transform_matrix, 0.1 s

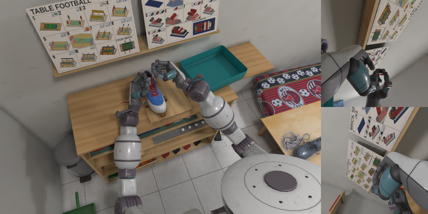R 809 67 1123, 17 96 23, 99 -17 -3, 0, tips 24 49 134, 29 65 136, 9 56 79. L 812 85 1059, -19 -66 73, -98 14 -12, 7, tips 24 -39 133, 27 -77 136, 9 -54 93. Base. Camera 176 271 1826, 51 -20 -84, -37 -93 0
right matrix: -0.006 0.985 0.172 0.809 -0.233 -0.169 0.958 0.067 0.973 -0.034 0.230 1.123; gripper: 0.000; thumb: 0.024 0.049 0.134; index: 0.029 0.065 0.136; middle: 0.009 0.056 0.079
left matrix: 0.026 -0.982 -0.186 0.812 0.740 0.145 -0.657 0.085 0.673 -0.121 0.730 1.059; gripper: 0.007; thumb: 0.024 -0.039 0.133; index: 0.027 -0.077 0.136; middle: 0.009 -0.054 0.093
base: 0.000 0.000 0.000

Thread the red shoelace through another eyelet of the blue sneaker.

right matrix: -0.007 0.985 0.172 0.809 -0.233 -0.169 0.958 0.067 0.973 -0.034 0.230 1.123; gripper: 0.001; thumb: 0.025 0.059 0.129; index: 0.030 0.056 0.131
left matrix: 0.041 -0.982 -0.183 0.811 0.784 0.145 -0.603 0.075 0.619 -0.119 0.776 1.063; thumb: 0.024 -0.039 0.134; index: 0.026 -0.077 0.135; middle: 0.008 -0.054 0.094
